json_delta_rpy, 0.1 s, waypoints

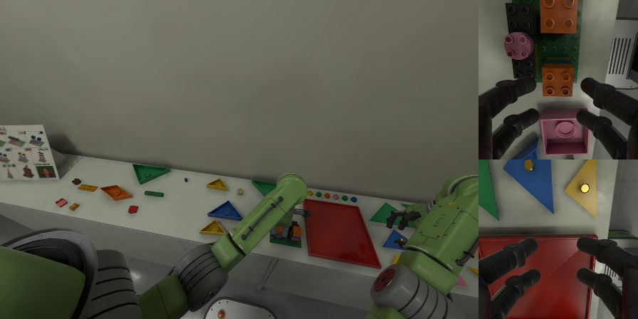R 432 -490 145, 0 1 -100, -100 -2 0, 38, tips 18 -27 146, 18 26 146, -18 27 147, -18 -27 147. L 408 -79 95, 1 0 -100, -100 0 -1, 43, tips 19 29 146, 18 -30 146, -18 -28 146, -18 28 146. Base. Camera 114 13 718, 71 13 -70, 18 -98 0

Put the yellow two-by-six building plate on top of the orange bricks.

{"right": {"position": {"x": -0.3, "y": 0.3, "z": 0.1}, "rotation": {"roll": -0.2, "pitch": 0.7, "yaw": -0.3}, "thumb": {"thumb_x": 0.0, "thumb_y": -0.3, "thumb_z": 0.1}, "index": {"index_x": 0.0, "index_y": 0.4, "index_z": 0.1}, "middle": {"middle_x": 0.0, "middle_y": -0.6, "middle_z": -0.8}, "ring": {"ring_x": 0.0, "ring_y": 0.6, "ring_z": -0.8}}, "left": {"position": {"x": 30.1, "y": 116.4, "z": 24.8}, "rotation": {"roll": 0.0, "pitch": 0.1, "yaw": 0.0}, "grip": 0.33, "thumb": {"thumb_x": 0.0, "thumb_y": -0.3, "thumb_z": 0.0}, "index": {"index_x": 0.0, "index_y": 0.4, "index_z": 0.0}, "middle": {"middle_x": 0.0, "middle_y": -1.9, "middle_z": 0.6}, "ring": {"ring_x": 0.0, "ring_y": 1.1, "ring_z": 0.2}}, "base": {"forward": 0.0, "left": -0.8, "turn_left": 0.0}}
